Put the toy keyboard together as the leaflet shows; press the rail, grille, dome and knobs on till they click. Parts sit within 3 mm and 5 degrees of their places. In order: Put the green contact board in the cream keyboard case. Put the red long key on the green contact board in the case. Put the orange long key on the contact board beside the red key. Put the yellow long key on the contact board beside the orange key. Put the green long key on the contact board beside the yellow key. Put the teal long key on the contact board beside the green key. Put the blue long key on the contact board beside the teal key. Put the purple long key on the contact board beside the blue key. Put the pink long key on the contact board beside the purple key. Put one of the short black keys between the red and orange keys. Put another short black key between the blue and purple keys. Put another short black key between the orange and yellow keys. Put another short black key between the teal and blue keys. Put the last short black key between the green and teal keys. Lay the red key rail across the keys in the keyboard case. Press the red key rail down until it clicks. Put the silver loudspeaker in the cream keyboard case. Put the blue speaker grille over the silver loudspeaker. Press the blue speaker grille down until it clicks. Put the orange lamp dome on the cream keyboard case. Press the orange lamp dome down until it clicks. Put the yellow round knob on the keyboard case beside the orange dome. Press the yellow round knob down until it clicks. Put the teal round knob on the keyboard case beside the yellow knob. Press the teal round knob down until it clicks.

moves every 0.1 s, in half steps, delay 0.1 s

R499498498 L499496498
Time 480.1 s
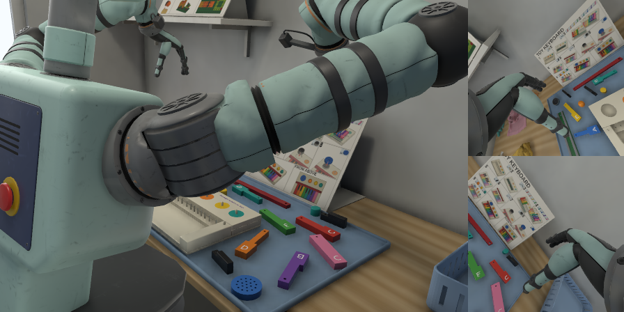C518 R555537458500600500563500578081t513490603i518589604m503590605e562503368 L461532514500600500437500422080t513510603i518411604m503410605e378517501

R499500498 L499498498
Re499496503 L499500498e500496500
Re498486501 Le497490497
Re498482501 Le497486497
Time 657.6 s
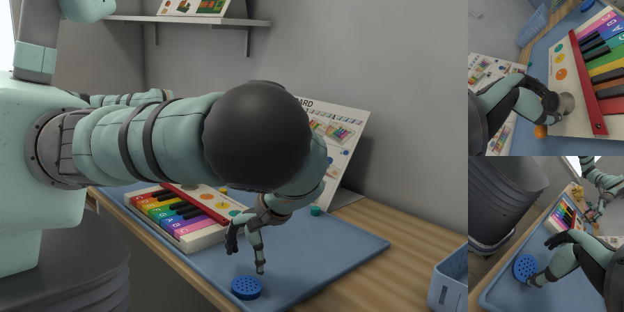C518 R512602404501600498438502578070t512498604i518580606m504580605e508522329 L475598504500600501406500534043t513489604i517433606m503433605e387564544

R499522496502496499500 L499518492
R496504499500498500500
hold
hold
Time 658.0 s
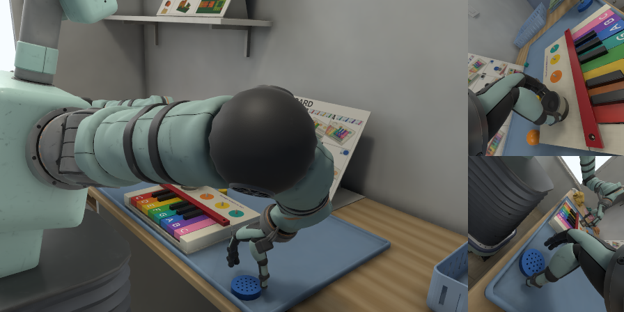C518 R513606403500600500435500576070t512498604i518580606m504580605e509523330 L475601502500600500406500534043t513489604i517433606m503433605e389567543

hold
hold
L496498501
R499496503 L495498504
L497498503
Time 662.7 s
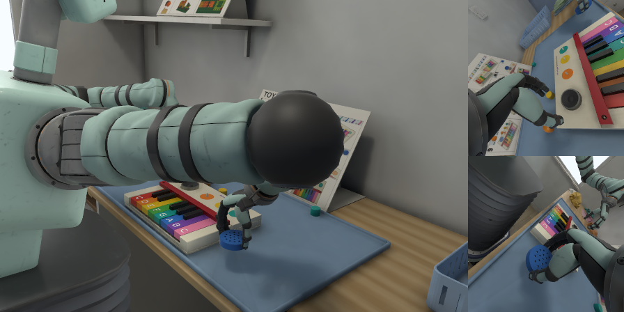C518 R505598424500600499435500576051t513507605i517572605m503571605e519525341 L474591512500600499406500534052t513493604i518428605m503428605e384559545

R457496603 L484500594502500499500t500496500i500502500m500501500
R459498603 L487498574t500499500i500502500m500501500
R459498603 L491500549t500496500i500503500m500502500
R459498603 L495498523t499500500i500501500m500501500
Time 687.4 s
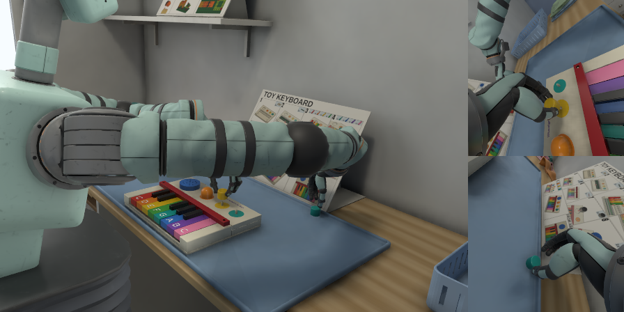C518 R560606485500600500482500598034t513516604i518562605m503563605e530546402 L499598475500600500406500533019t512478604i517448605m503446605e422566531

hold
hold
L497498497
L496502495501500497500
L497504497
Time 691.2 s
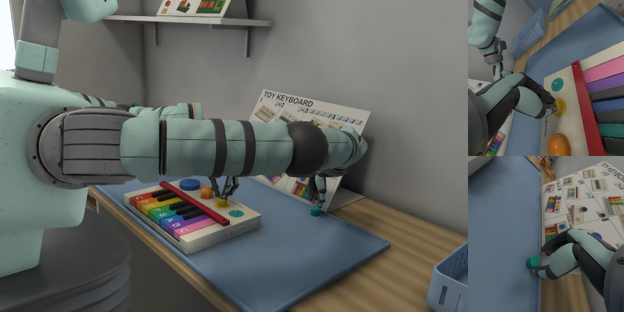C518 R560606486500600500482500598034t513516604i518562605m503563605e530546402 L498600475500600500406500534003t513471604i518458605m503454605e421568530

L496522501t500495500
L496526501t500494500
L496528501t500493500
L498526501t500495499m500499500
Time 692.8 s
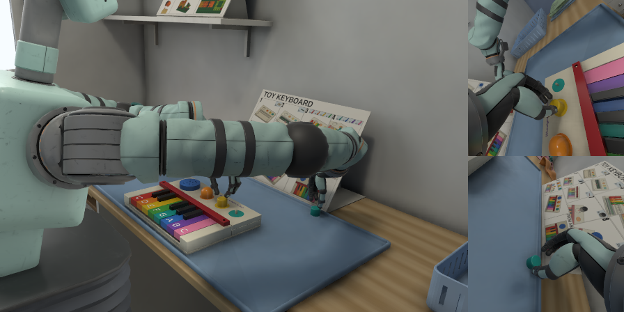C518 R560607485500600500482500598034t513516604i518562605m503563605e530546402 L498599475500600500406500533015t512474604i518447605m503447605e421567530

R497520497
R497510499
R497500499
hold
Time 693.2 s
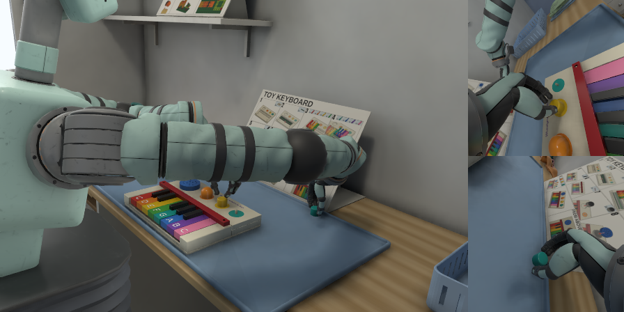C518 R560611485500600500483500599034t513516604i518562605m503563605e529549402 L498599475500600500406500534015t512474604i518447605m503447605e421567530

Rt500503500i500497500m500498500
Rt500506500i500495500m500495500
Ri500495500
Rt500505500i500494500m500495500
Rt500504500i500495500m500495500
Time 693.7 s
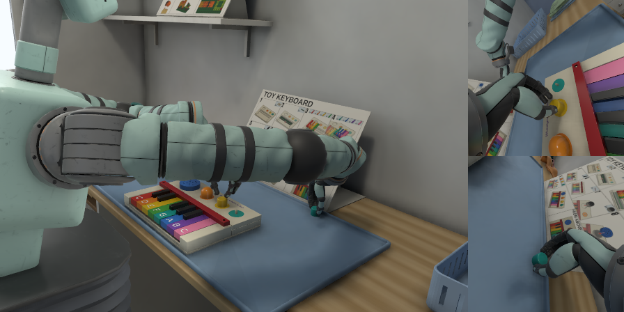C518 R560611485500600500483500599026t513520604i518558605m503559605e529549402 L498599475500600500406500534015t512474604i518447605m503447605e421567530

Rt500504500i500494500m500495500
Rt500499500i500500499m500495500
Rt500504499i500497499m500500499
Rt501511497i500493498m500499499
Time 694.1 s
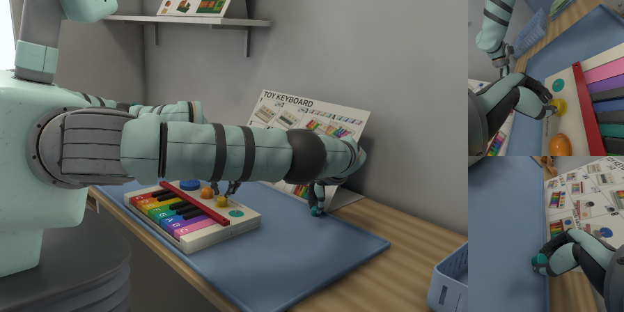C518 R560611485500600500483500598022t512521605i518555605m503554606e529549402 L498599475500600500406500534015t512474604i518447605m503447605e421567530

Rt502517495i499490497m500498498
R497494499t501513497i499492498m500497499 L498494501
R497476499i499492498m500496499 L496474501
R496454499i500491498 L492456507
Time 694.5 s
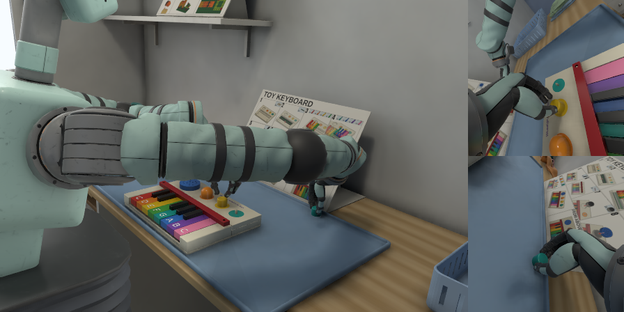C518 R560611485500600500483500598019t513523604i517554605m503555605e529549402 L498598475500600500406500533015t512474604i518447605m503447605e421567531

R492428496t501512497 L469458532
R483414493i500491497 L445470561
R452434484t501514496i499491497e507450466 L432484578
R421466472t502515496i499490497m501495499e508452449 L427494582e402502540
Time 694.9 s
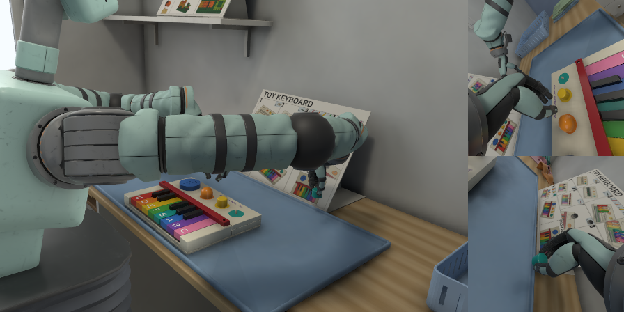C518 R558596484500600500483500599019t512523604i518554606m503555605e531541398 L491590484500600501406500533015t512474604i518447605m503447605e415562536

R405488463t502516495i499489496m501495498e505458446 L427500582
R402496459 L427500584
R402498459 L427500584
R402498461 L427502582
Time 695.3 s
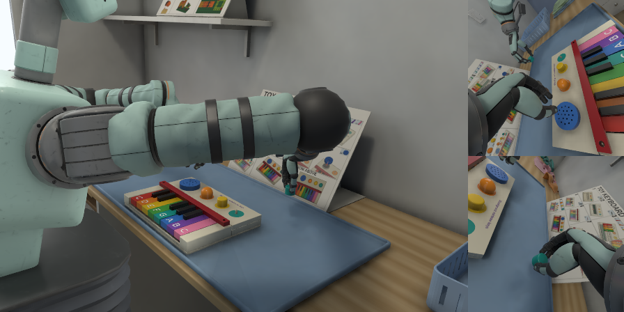C518 R538594476501600500483500599019t512523604i518554605m504555605e532530386 L475590503500600500406500534015t512474604i518447605m503447605e392560544

R402498461 L428500581
R402498461 L433500578
R407502464499498503500 L449500560
R417508467e496482499 L465498539
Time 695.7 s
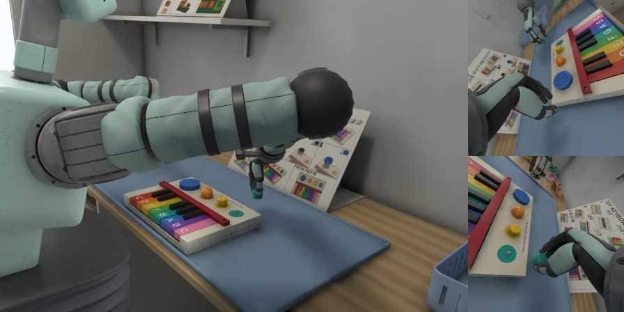C518 R517594468501600500483500599019t512523604i518554605m504555605e530523378 L460591520500600500406500534015t512474604i518447605m503447605e370555545

R446518478e499494504 L481498519
R475526489 L496498506500500500500
R492520496
hold
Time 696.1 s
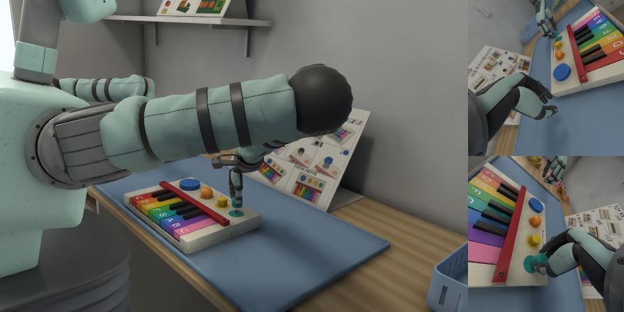C518 R507598465500600500482500598019t512523604i518554605m504555605e530522378 L457591524500600500406500534015t512474604i518447605m503447605e364553544

R497498497
L497496497
hold
hold
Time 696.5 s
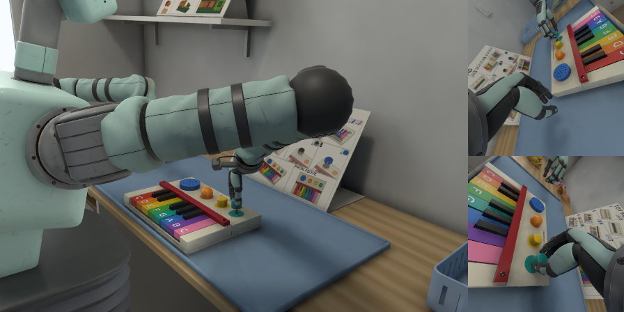C518 R507598465500600500482500598019t512523604i518554605m504555605e530523378 L457591524500600500406500534015t512474604i518447605m503447605e364553544

R501500497
hold
R499498498
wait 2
R497500499
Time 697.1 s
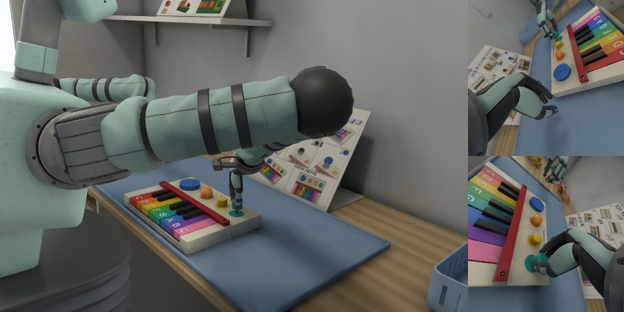C518 R507599465500600500482500598019t512523604i518554605m504555605e530523378 L457591524500600500406500534015t512474604i518447605m503447605e364553544

R497502499502500499500
R497504499
R497504497
R499504496
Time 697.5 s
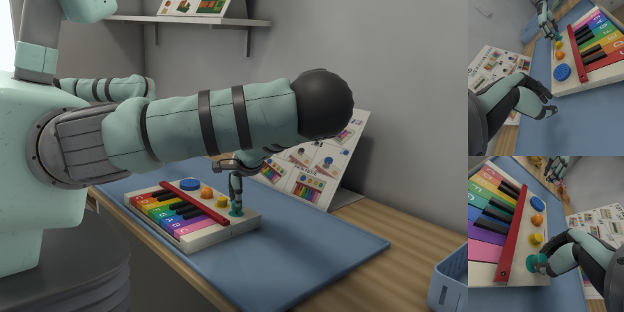C518 R507600465500600501482499598019t512523604i518554605m504555605e530524378 L457591524500600500406500534015t512474604i518447605m503447605e364553544

R499506498
hold
hold
hold
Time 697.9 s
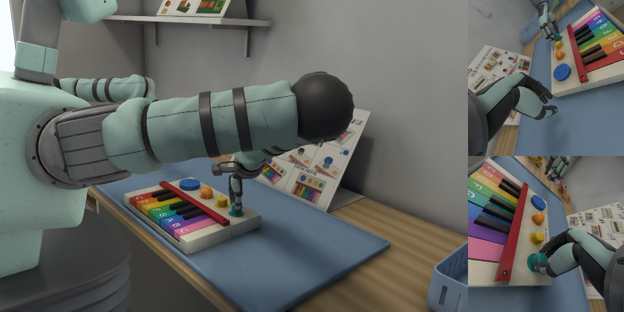C518 R507601465500600501482499598019t512523604i518554605m504555605e531525379 L457591524500600500406500534015t512474604i518447605m503447605e364553544

R497502499
R497506497t502512497i499492498m500496499
R497504497t501504499i500497499m500499499
Rt500499500i500501500m500501500
Rt500499500i500501500m500501500
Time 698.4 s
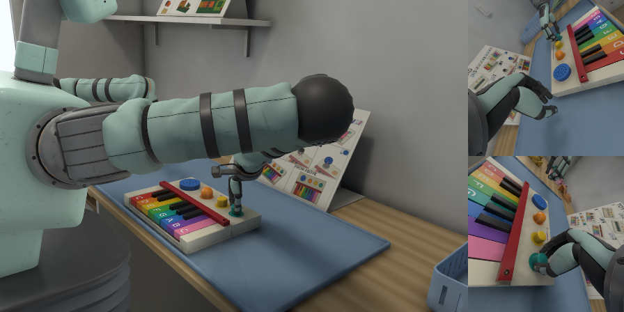C518 R507602465500600501482499598019t513523604i518554605m503555605e531525379 L457591524500600500406500534015t512474604i518447605m503447605e364553544

Rt500498500i500502500m500502500
Rt500498500i500502500m500503500
Rt500495500i500506500m500505500
Rt500496500i500505500
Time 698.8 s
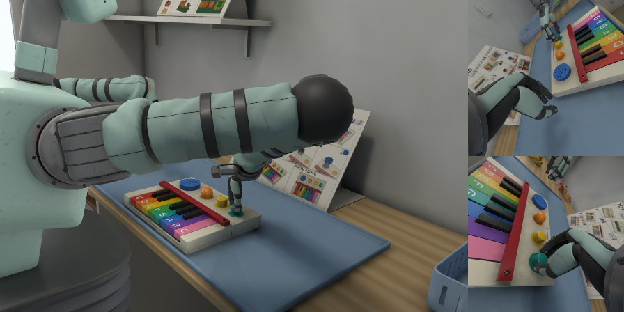C518 R507602465500600501482499598024t512520604i518557605m503557605e531525379 L457591524500600500406500534015t512474604i518447605m503447605e364553544

hold
Rt500499500
R497496499
R497486499
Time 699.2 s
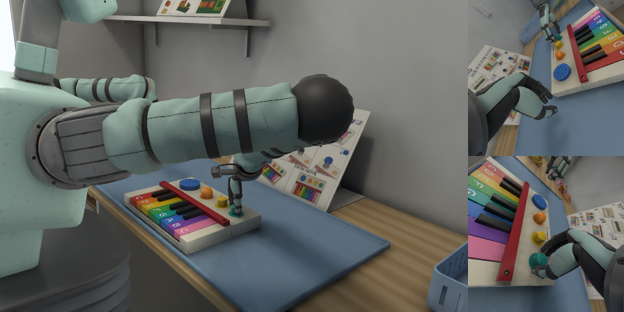C518 R507602465500600501482499598032t512517604i518561605m503561605e531525379 L457591524500600500406500534015t512474604i518447605m503447605e364553544

R499478498t500504500i500497500m500497500
R499480498t500506500i500495500m500495500
R499486498i500495500
R499492498498500501500t500505500i500495500m500495500
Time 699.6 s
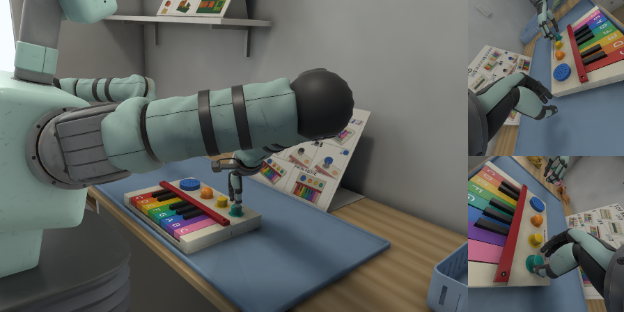C518 R507599465500600501482499598025t512520605i518558605m503558605e530524378 L457591524500600500406500534015t512474604i518447605m503447605e364553544

Rt500504500i500494500m500495500
Rt500504500m500495500
Rt500504500i500494500m500495500
Rt500504500i500494500m500495500
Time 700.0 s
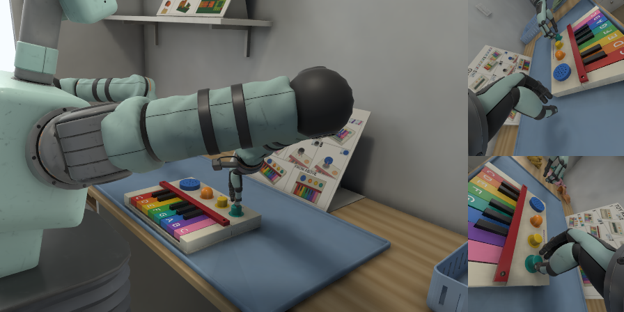C518 R507599465500600500482500598015t513525605i518552606m503553605e530523378 L457591524500600500406500534015t512474604i518447605m503447605e364553544

R499498498t500504500i500494500m500495500
R499504498t500505500i500494500m500495500
R497512499t500505500i500494500m500495500
R497514499t500505500m500495500
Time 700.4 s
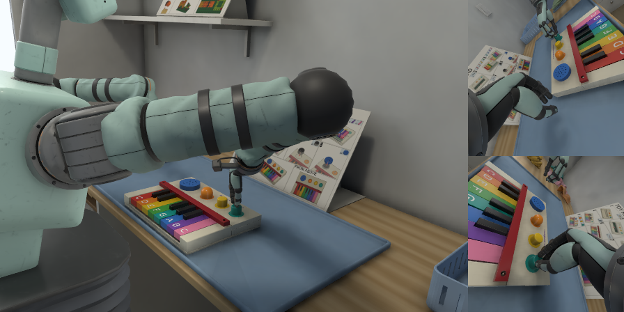C518 R507600465500600500482500598004t513530605i518546606m503547605e530523378 L457591524500600500406500534015t512474604i518447605m503447605e364553544

R499518496t500505500m500495500
R501524497t500507499m500497500
R501528497t501509497i499495498m500499499
Rt502515494i499491496m500497498
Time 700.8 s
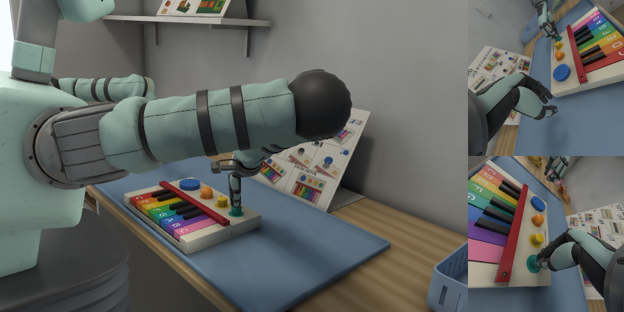C518 R507600465500600500482500598000t511532605i518542606m503542605e531524379 L456591524500600500406500534015t512474604i518447605m503447605e364553544

Rt503517494i499490496m500496498
R504516501t504511496i500497498m500500499
R505504502t503500499i500507501m500507501
R503494503t502493500i501514502m500511501
